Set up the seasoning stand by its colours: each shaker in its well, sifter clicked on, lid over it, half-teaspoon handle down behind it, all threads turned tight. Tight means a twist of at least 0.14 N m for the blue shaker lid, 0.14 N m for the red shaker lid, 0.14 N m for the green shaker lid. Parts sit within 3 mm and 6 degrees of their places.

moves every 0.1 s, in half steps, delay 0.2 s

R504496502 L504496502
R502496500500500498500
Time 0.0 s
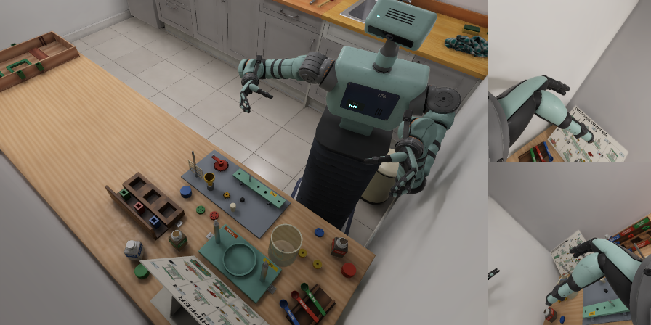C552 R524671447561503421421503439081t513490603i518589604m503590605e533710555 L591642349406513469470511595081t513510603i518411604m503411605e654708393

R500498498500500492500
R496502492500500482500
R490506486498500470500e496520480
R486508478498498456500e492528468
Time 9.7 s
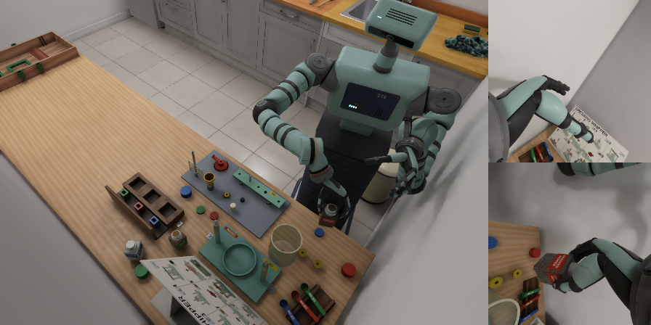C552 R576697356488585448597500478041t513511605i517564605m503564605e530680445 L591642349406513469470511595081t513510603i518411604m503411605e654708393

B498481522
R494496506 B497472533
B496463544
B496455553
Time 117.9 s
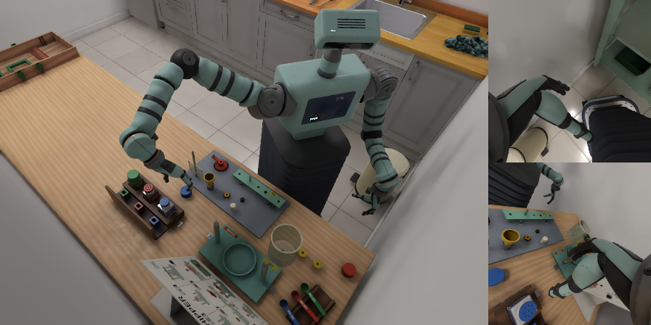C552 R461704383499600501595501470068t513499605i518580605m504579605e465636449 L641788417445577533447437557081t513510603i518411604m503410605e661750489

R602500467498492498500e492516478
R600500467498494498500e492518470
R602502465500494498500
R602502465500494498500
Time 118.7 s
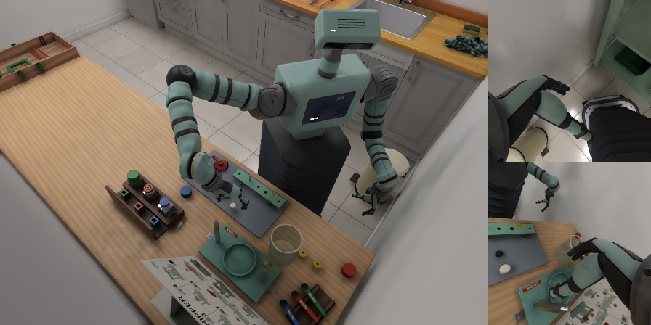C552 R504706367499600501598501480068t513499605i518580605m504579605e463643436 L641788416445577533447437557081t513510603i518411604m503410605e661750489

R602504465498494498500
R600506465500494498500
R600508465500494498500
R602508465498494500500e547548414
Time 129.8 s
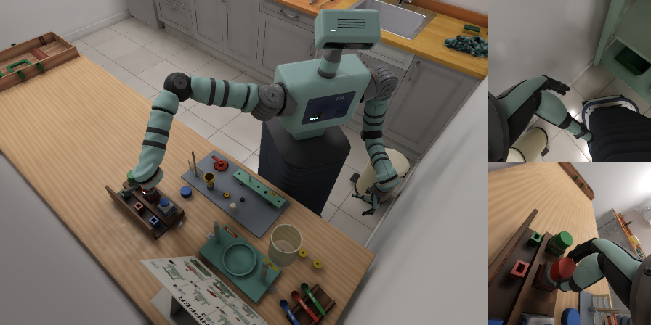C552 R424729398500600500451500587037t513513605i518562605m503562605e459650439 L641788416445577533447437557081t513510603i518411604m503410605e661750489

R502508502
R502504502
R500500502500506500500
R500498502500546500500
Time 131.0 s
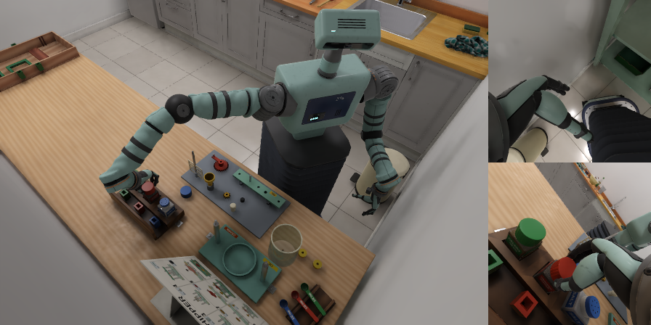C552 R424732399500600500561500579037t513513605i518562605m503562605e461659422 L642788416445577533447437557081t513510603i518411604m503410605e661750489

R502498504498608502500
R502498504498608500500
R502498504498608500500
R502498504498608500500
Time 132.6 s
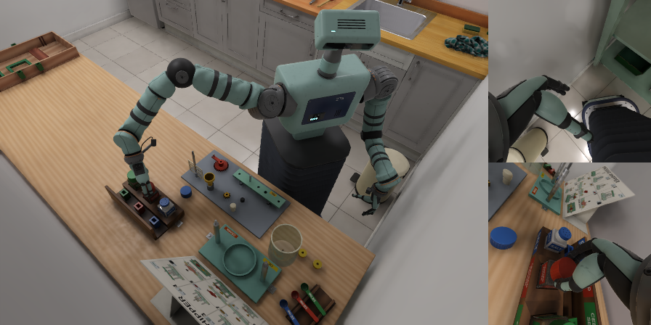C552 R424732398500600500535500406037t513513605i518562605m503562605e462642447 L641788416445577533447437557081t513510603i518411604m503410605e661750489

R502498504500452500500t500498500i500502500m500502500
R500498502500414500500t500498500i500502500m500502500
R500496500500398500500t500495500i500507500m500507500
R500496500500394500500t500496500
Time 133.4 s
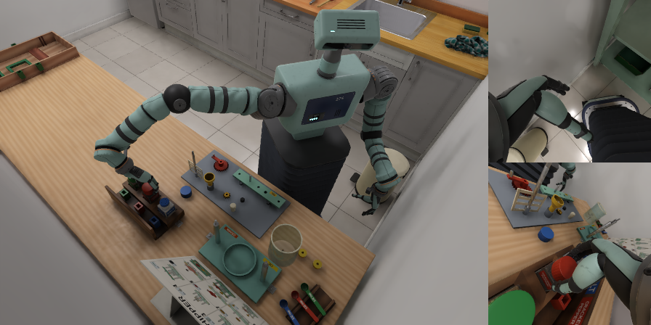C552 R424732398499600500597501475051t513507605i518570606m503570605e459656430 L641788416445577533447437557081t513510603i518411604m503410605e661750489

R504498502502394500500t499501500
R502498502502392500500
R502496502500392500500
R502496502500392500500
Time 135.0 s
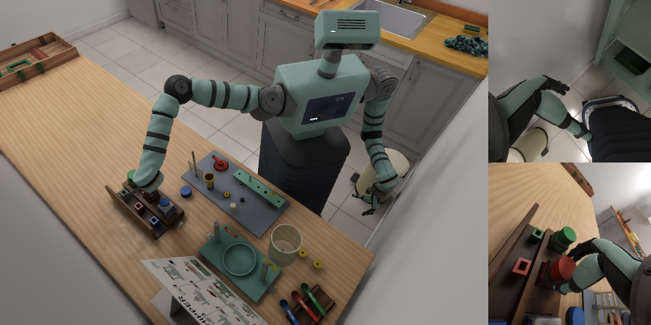C552 R424732398500600500453500589050t512508605i518570606m503571605e460649435 L641788416445577533447437557081t513510603i518411604m503410605e661750489

Ri500495500m500495500
R500498502500502500500t500499500
R500498502500510500500t501506499i499494499m500498499
R502498504500546502500t501514497i499489497m501494498
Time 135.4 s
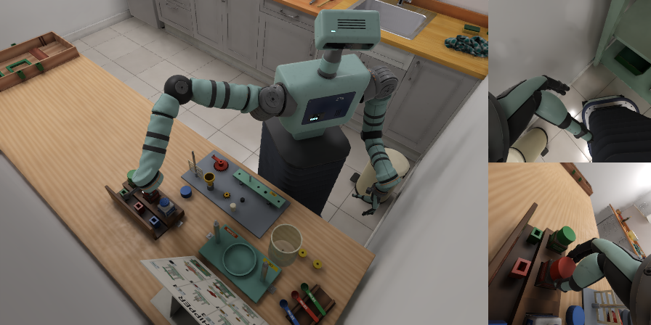C552 R424732398500600500455500589039t512513605i518564606m503564606e460649435 L642788416445577533447437557081t513510603i518411604m503410605e661750489

R502498504500586502500t502520496i499486497m501493498
R500498502500602500500
R502498500498606500500t502521496i500487498m500493499
R502498502498606500500
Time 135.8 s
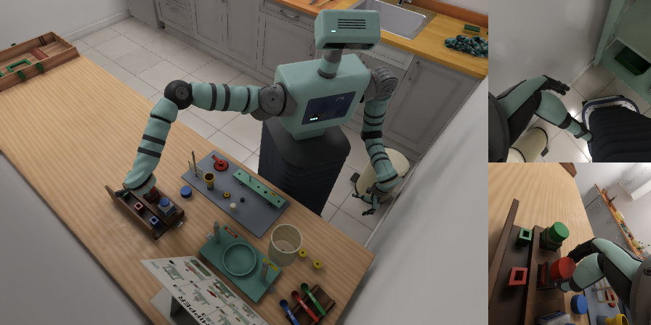C552 R424732399499600500488500599037t512513605i518563605m504563605e460652430 L642788417445577533447437557081t513510603i518411604m503410605e661750489

R502498504500606500500i499486497e504534468
R502498504500604500500
R502498502500604502500
R502498502500606500500
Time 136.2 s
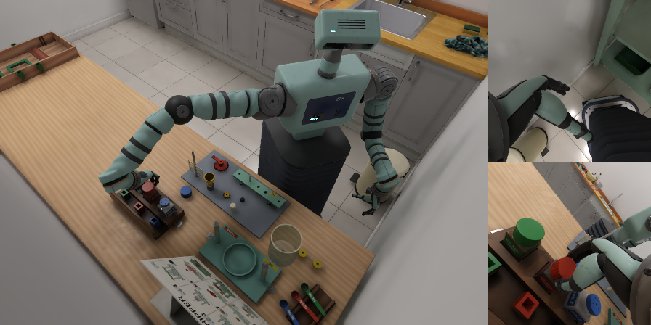C552 R424732398500600500564500577037t512513605i518562606m503562605e461660422 L642788416445577533447437557081t513510603i518411604m503410605e661750489

R500498502498606500500
R500498504498604500500
R502498504498606502500
R502498504498606502500
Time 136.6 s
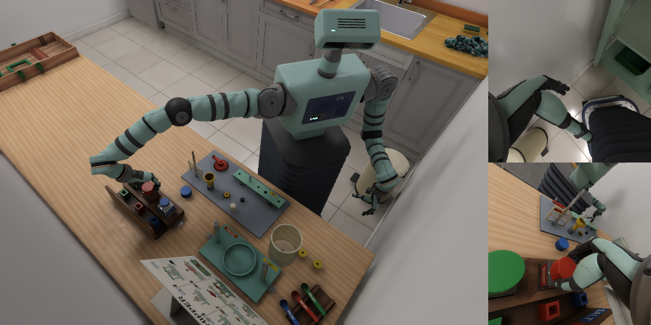C552 R424733398500600501600500507037t512513605i518563605m503562605e459661425 L642788417445577533447437557081t513510603i518411604m503410605e661750489

R502498504498606500500e506440566
R502498504500606500500
R504498504500600500500
R504498504500562502500
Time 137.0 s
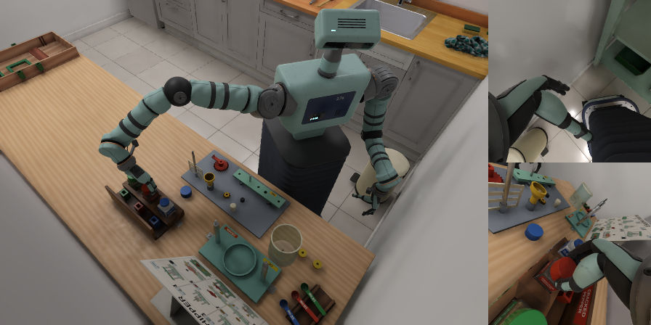C552 R424733398500600500574500433037t512513605i518563605m503562605e460649437 L642788416445577533447437557081t513510603i518411604m503410605e661750489

hold
R502498502498502500500
hold
Rt503520496
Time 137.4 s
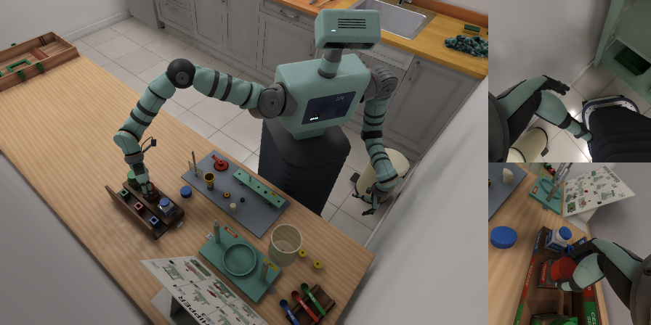C552 R424733398500600500535500406037t512513605i518563605m503562605e462642445 L642788417445577533447437557081t513510603i518411604m503410605e661750489

Rt503515497i500490498m500495498
Rt501505500i500497500m500498500
R502498504502498502500t500499500i500501500m500501500
Rt500499500m500501500
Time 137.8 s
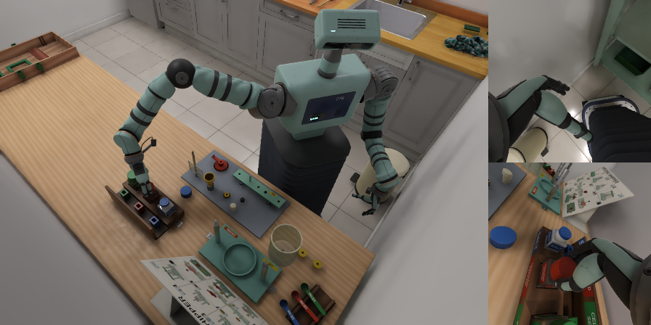C552 R424733398500600499535499406037t512513605i518563605m503562605e462642445 L641788416445577533447437557081t513510603i518411604m503410605e661750489

R502498502500490500500t500498500i500501500m500502500
R502498502500452500500t500497500i500502500m500502500
R502496502500414500500t500494500i500506500m500507500
R500496502500398500500t500496500i500506500
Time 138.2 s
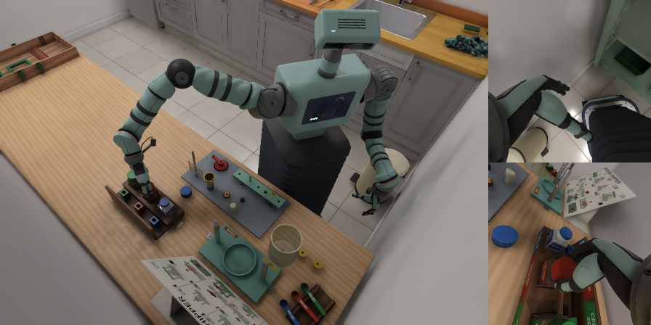C552 R424733398500600500538500408041t512511605i518565606m503564605e461642445 L642788416445577533447437557081t513510603i518411604m503410605e661750489

R502496500500394500500t500498500m501504500
R504496500502394500500i500501500
R504496500502394500500
R502498502502394498500
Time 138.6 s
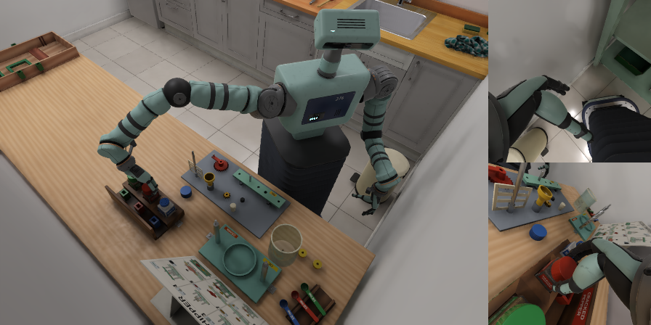C552 R424733399499600499590501456051t512507605i518571606m503571606e459653433 L641788416445577533447437557081t513510603i518411604m503410605e661750489

R502498502500394498500
R504498502500394500500
R504496502500392502500
R502494502500392502500
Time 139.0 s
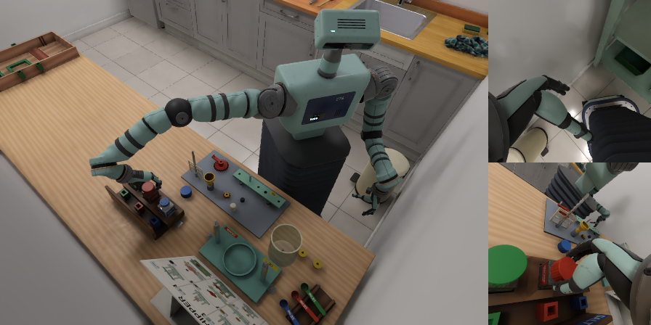C552 R424733398500600500594500535051t512507605i518571606m504571606e460663423 L642788416445577533447437557081t513510603i518411604m503410605e661750489

R502496502502392500500
R502496502502392500500
R500496502500394500500
R500496502500394500500
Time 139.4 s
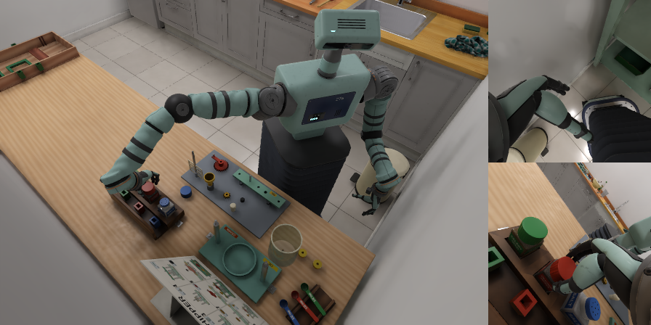C552 R424733398500600500539500592051t512507605i518571606m504571606e461657424 L642788416445577533447437557081t513510603i518411604m503410605e661750489

R502496502500402500500e494476552
R502496502498440500500
R502498502498480500500
hold
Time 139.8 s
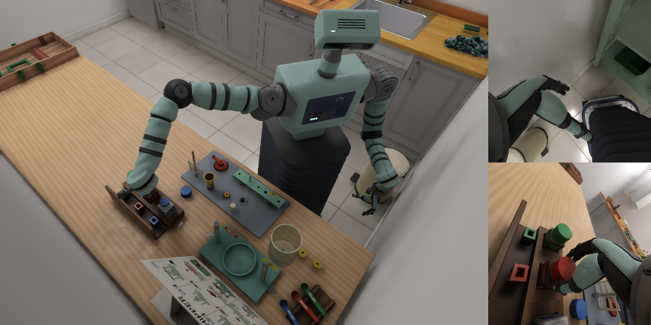C552 R424732398500600501462499592051t512507605i518571606m504571606e460651434 L642788416445577533447437557081t513510603i518411604m503410605e661750489

hold
Rt501502500i500498500m500497500
R502496502500502500500t501508500i500493500m500491500
R502496504500504500500t500511500i500489500m500489500
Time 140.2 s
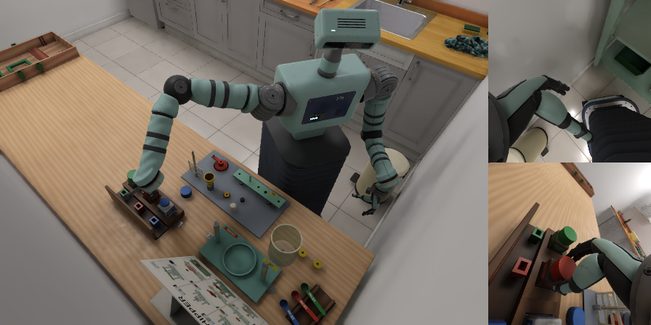C552 R424733398500600500453500588051t512507605i518571606m504571606e459650436 L641788416445577533447437557081t513510603i518411604m503410605e661750489

Rt500510500i500493500m500494500
R502496502500502502500t500500499i500499500m500499500
R502496502500510502500t501507499i499496499m500498499
R500496502500546500500t501514497i499491498m500495498
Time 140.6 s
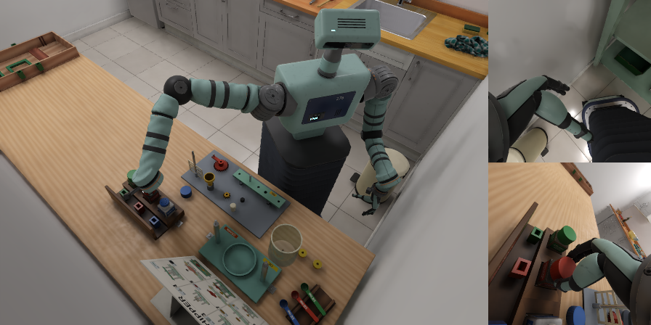C552 R424733398500600500455500589039t513513605i518564606m504563606e459650436 L642788416445577533447437557081t513510603i518411604m503410605e661750489

R500498502500586500500t502520496i499487497m500493497
R502498502500602500500m500493498
R502498502500606500500t502520496i500487497m500492498
R502496502498606500500
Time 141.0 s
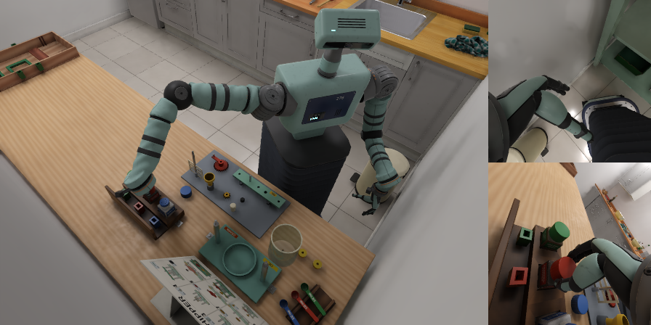C552 R424733398500600500488500599037t513513604i518563605m504563605e460653430 L642788417445577533447437557081t513510603i518411604m503410605e661750489

R502496504498606502500
R502496504500604500500
R502496504500604500500
R502498502498606500500
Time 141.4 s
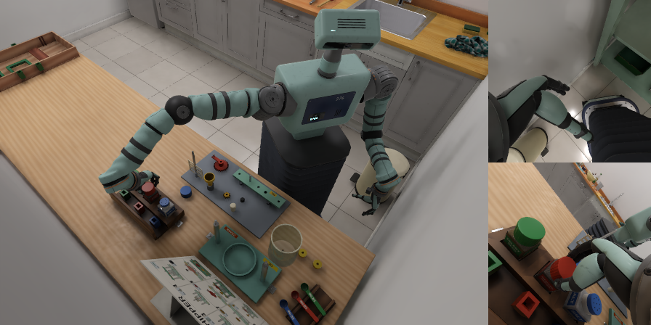C552 R424733398499600500564500577037t513513604i518563605m503562605e461660422 L641788416445577533447437557081t513510603i518411604m503410605e661750489

R500496504498606500500
R502496506498604500500
R502496504498604502500
R502498504500606500500
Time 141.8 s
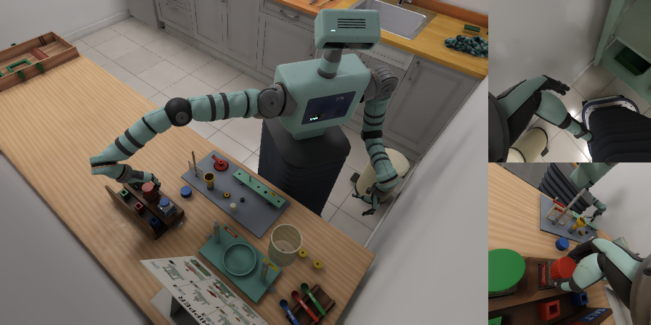C552 R424733398500600500600500507037t513513604i518563605m503562605e459661425 L642788416445577533447437557081t513510603i518411604m503410605e661750489

R502498504498608500500e506440566
R502496504498608502500
R504498506498600500500
R504496506500562500500
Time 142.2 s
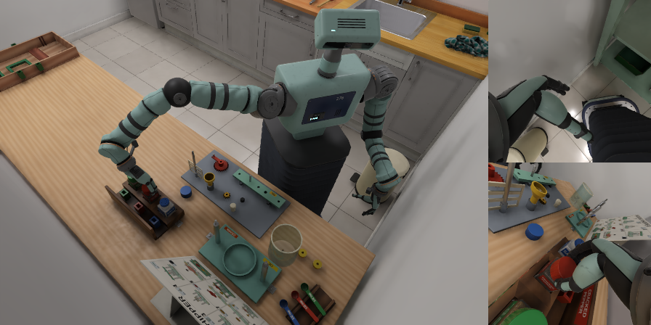C552 R424733398500600500575500433037t513513604i518563605m503562605e460650437 L642788416445577533447437557081t513510603i518411604m503410605e661750489

hold
hold
hold
hold
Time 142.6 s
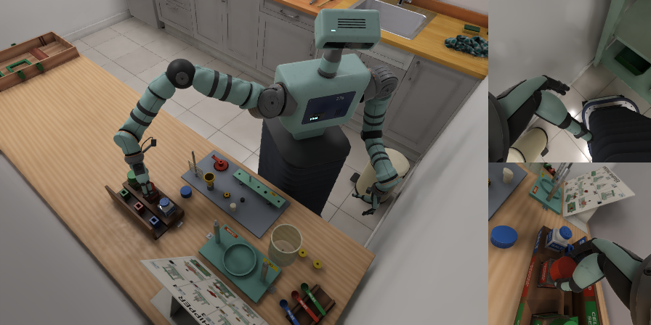C552 R424733398500600500535500406037t513513604i518563605m503562605e462642445 L642788417445577533447437557081t513510603i518411604m503410605e661750489

hold
hold
Rt501519497i499489498m500494499
R502498502500498500500t500508499i499495499m500497499
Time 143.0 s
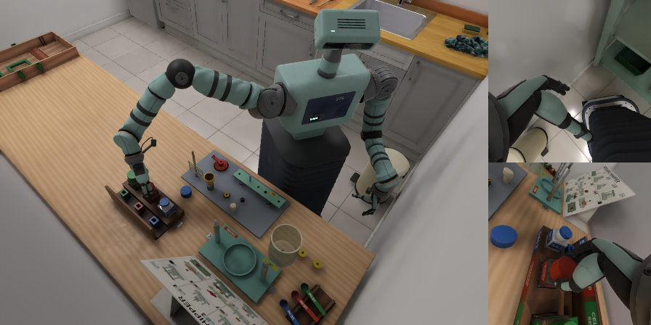C552 R424733398500600500535500406037t513513604i518563605m503562605e462642445 L641788416445577533447437557081t513510603i518411604m503410605e661750489

Rt500499500i500501500m500501500
R502496502500490500500
R502496502500454500500t500498500i501501500m500502500
R500498502500414500500t500498500i500502500m500502500
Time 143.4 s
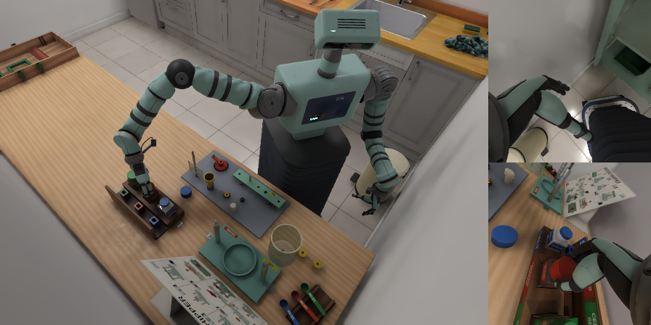C552 R424733398500600500536500407038t513513605i518564605m503563605e462642445 L641788416445577533447437557081t513510603i518411604m503410605e661750489

R500498500500396500500t500496500i500504500m500504500
R502498500502394500500t500496500i500505500m500506500
R502496502502394500500t500498500i500504500
R504494502500394500500
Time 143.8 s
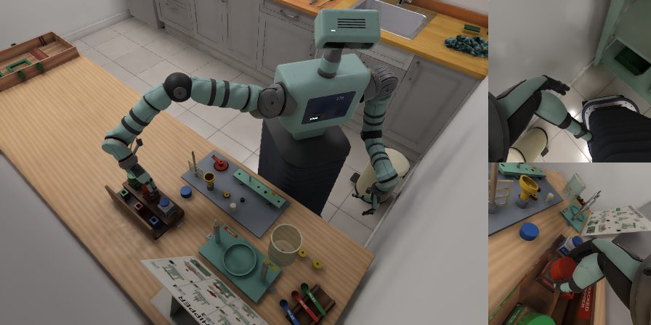C552 R424733398500600500580500439044t513510605i518566605m503566605e459651436 L641788417445577533447437557081t513510603i518411604m503410605e661750489

R504496502500394500500
R504498502500394500500
R504498500502394500500
R502496502502394500500
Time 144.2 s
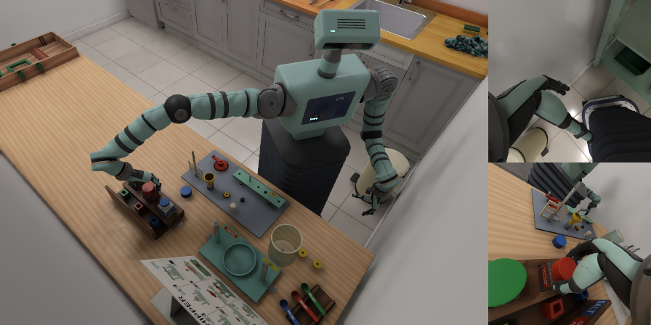C552 R424733398499600500599501516050t513508605i518570605m503570605e460661425 L641788416445577533447437557081t513510603i518411604m503410605e661750489

R502496502500392500500
R502496502500392500500
R502494502500394500500
R502496502500394500500
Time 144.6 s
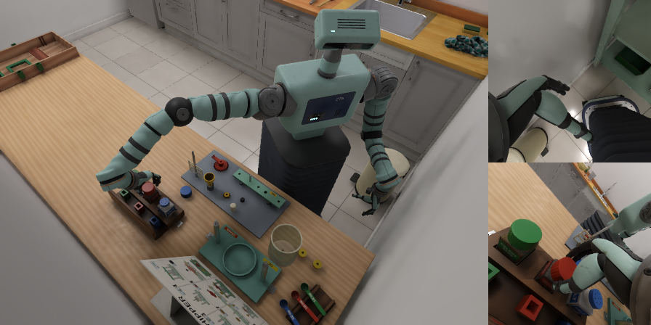C552 R424733398500600500557500582050t513508605i518570605m503570605e461659423 L641788416445577533447437557081t513510603i518411604m503410605e661750489

R502496502500394500500
R502496502500402502500e494476552
R502496502500440502500
R502498502500480500500
